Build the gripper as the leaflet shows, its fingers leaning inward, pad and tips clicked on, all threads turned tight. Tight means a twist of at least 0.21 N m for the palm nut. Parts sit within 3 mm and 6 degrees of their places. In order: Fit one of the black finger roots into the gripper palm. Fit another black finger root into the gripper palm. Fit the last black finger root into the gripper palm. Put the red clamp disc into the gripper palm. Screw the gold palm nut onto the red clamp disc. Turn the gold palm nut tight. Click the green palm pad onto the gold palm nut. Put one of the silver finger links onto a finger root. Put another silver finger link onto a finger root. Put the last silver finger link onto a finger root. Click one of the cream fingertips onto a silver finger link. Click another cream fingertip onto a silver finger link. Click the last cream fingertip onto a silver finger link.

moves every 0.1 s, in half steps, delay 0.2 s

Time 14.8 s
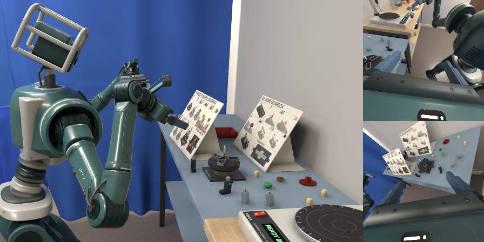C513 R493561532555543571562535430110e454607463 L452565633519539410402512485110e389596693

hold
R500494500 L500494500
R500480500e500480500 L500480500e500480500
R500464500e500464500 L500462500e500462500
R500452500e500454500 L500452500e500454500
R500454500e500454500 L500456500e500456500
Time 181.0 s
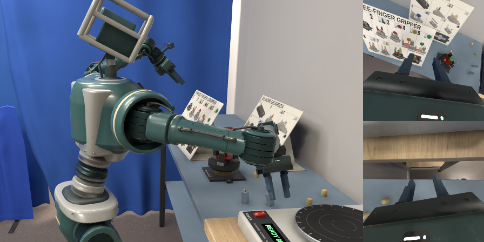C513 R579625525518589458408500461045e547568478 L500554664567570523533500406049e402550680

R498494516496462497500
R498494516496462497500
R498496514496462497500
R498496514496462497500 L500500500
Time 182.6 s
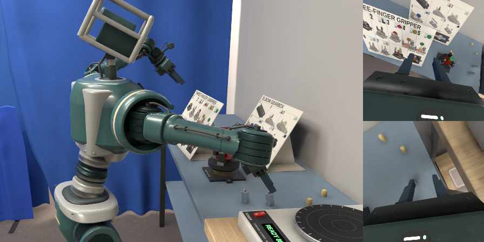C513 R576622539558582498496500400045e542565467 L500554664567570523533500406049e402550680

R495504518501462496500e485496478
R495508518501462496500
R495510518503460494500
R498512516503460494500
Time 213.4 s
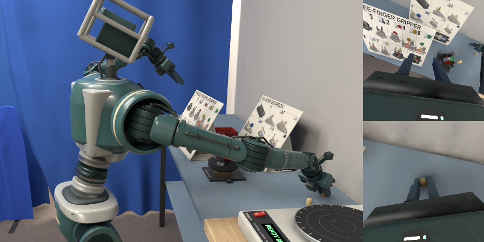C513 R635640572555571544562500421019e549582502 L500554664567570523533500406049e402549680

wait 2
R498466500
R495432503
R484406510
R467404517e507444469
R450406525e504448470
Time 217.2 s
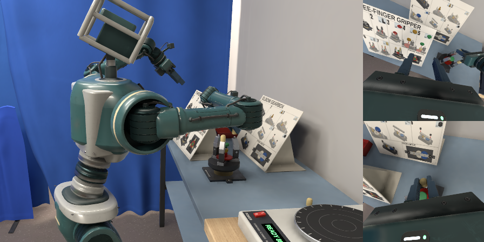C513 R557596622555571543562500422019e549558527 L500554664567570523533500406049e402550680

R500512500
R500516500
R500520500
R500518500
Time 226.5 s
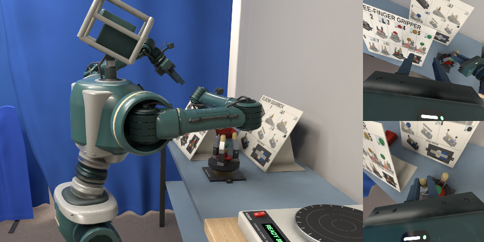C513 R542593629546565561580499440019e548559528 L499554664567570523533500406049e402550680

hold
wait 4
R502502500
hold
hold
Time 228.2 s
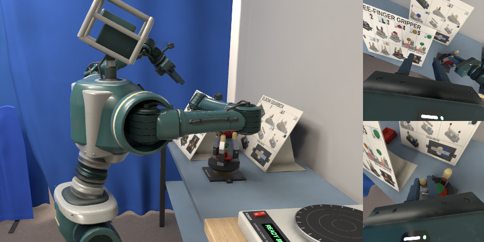C513 R541598629546565561580500440019e548562528 L500554664567570523533500406049e402550680

R500518500
hold
hold
hold
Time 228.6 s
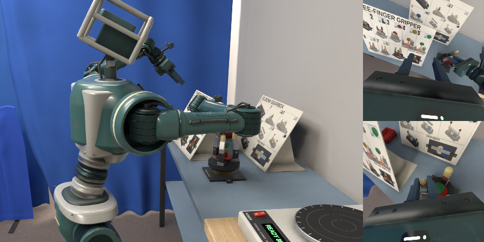C513 R541600629546564562580500440019e548563528 L499554664567570523533500406049e402550680

R500518500
R500524500
R500528500498500502500
R500528500
R500526500
hold
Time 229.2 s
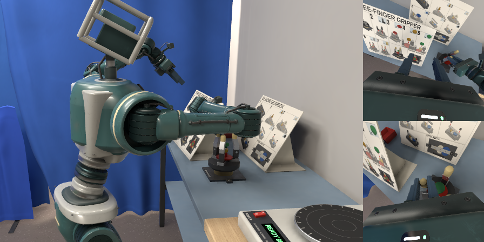C513 R541601629546563562580500440019e548564528 L499554664567570523533500406049e402550680

R500520500
R500512500
R500510500
hold
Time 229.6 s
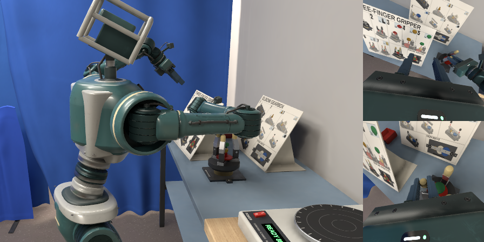C513 R541601629546563562580500440019e548565527 L499554664567570524533500406049e402550680

hold
R500506500498500502510
hold
R502500500
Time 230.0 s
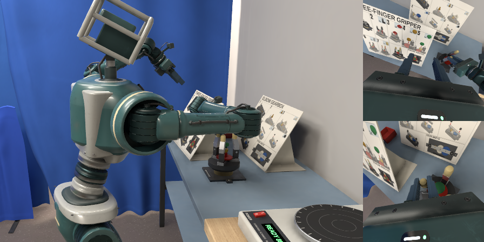C513 R541601629546564562580500440019e548564528 L499554664567570523533500406049e402550680

R500494500
R500470498
R497446493
R492432471e506454477
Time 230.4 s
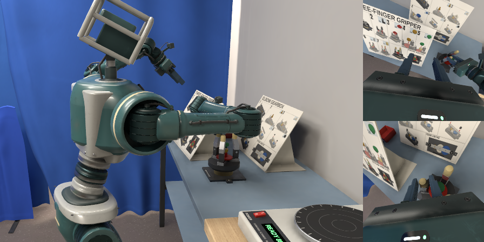C513 R542601629546565561580500440029e548564528 L500554664567570523533500406049e402550680

R482436445500500500540
R477452422500500500540
R473472411500500500538
R471484409
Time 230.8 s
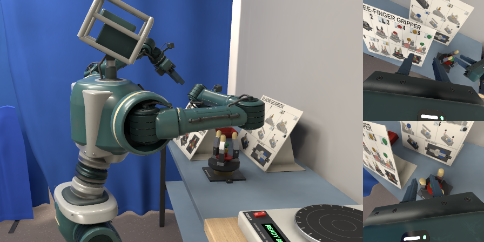C513 R539587621546564561580500440037e549557523 L499554664567570523533500406049e402550680

R468490414
R472494433
R477498452
R487500476
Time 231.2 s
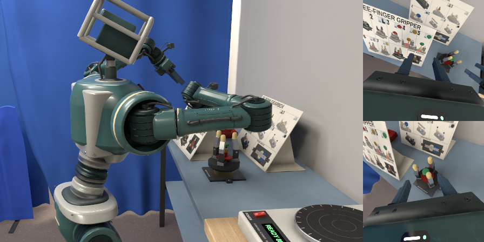C513 R533584603546564562580500440070e551555510 L500554664567570523533500406049e402550680

hold
hold
hold
hold
R498500500
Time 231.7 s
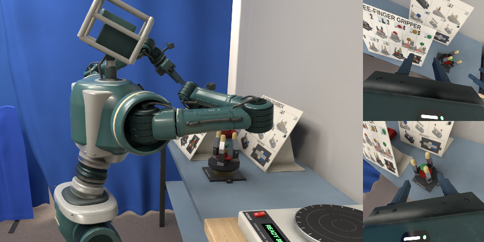C513 R530584598546564561580500440070e551554506 L500554664567570523533500406049e402550680

hold
hold
hold
hold
hold
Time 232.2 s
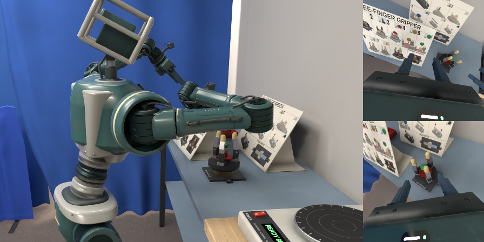C513 R530584598546564561580500440070e551554506 L500554664567570523533500406049e402550680

hold
hold
hold
hold
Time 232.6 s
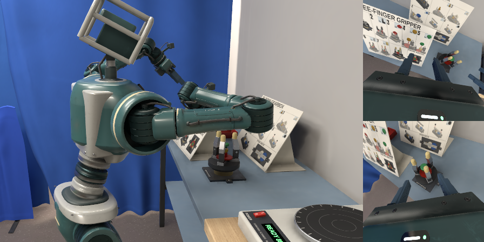C513 R530584598546564561580500440070e551554506 L500554664567570523533500406049e402550680

hold
hold
hold
hold
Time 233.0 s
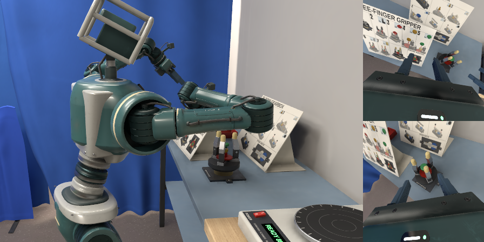C513 R530584598546564561580500440070e551554506 L500554664567570523533500406049e402550680

done
